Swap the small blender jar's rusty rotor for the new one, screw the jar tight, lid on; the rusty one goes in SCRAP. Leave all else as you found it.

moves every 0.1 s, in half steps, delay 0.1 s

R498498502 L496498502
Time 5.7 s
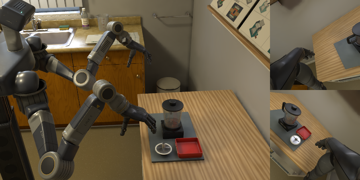C529 R497668469500600500597500525096t515488623i521606624m504606625r487607622l472604602e428668424 L501656596500600500403500475096t515512623i521394624m504394625r487393622l472396602e434655553

R498496502 L498500502
R496492502 L498500502
R496488502e500490500 Le498498500
R498484502e500484502 Le496494498
R498478502e500480502 Le494494498
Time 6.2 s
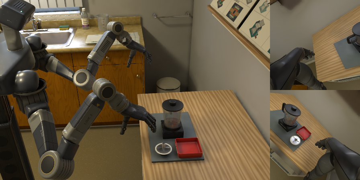C529 R497666469500600500597500525096t515488623i521606624m504606625r487607622l472604602e428666424 L502656597500600500403500475096t515512623i521394624m504394625r487393622l472396602e434654553

R496474502e500476502 Le492494498
R496470502e500470500 Le492492498
R498466502e500468500 L496502502e490492497
R498462502e502464500 Le490490497
R498460502e502462500 L498500502e490488497
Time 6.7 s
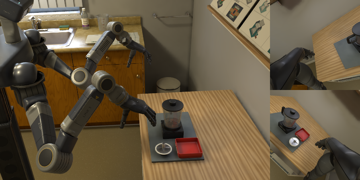C529 R497658469500600500597500525096t515488623i521606624m504606625r487607622l472604602e428659424 L501656596500600500403500475096t515512623i521394624m504394625r487393622l472396602e432652552

R496458502e502462500 Le488488497
R496456502e502460502 Le488486499
R498456502e502458502 Le486486499
R498456502e502458500 Le486484499
R496456502e502458500 Le486484499
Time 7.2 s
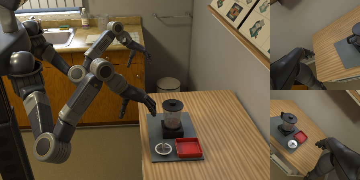C529 R497645469500600500597500525096t515488623i521606624m504606625r487607622l472604602e428646424 L501656596500600500403500475096t515512623i521394624m504394625r487393622l472396602e428648551

R496458502e502460500 Le486484499
R498460502e500462500 Le486484499
R498462502e500462500 L496498502e486482501
R496464502e498464502 Le486482501
R496468502e500470502 Le488484501
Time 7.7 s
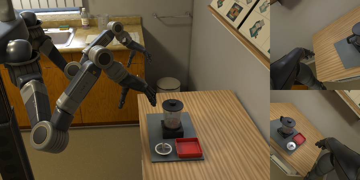C529 R497635469500600500597500525096t515488623i521606624m504606625r487607622l472604602e428635424 L501656596500600500403500475096t515512623i521394624m504394625r487393622l472396602e424643551

R498474502e502476500 Le492488501
R498478502e502480500 Le494490502
R498480502e502482500
R496486502e502488500 L498496502
R496492502
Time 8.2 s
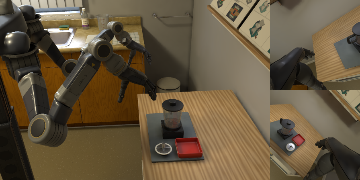C529 R497630469500600500597500525096t515488623i521606624m504606625r487607622l472604602e428630424 L501656597500600500403500475096t515512623i521394624m504394625r487393622l472396602e422641551

hold
hold
hold
B502500499
B509500496
B518499491
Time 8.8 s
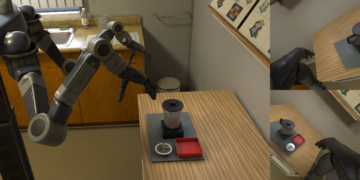C529 R497629469500600500597500524096t515488623i521606624m504606625r487607622l472604602e428630424 L502656596500600500403500475096t515512623i521394624m504394625r487393622l472396602e422641551

L504502502 B527499486
R508502502 B535499482
B542498479
B547498476
B550498475
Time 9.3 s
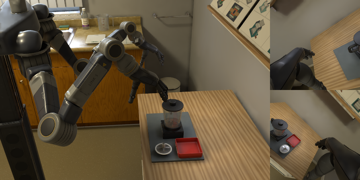C529 R512629464500600500598500518096t515488623i521606624m504606625r487607622l472604602e441629424 L524656591500600500402500482096t515512623i521394624m504394625r487393622l472396602e445641551

B550498474
B549498475
B547498476
B543498478
B537498481
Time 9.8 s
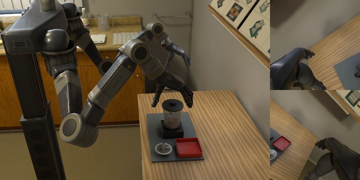C529 R529629456500600500600500509096t515488623i521606624m504606625r487607622l472604602e454630422 L553656581500600500400500490096t515512623i521394624m504394625r487393622l472396602e467641549

B529499485
B521499489
B511500494
hold
hold
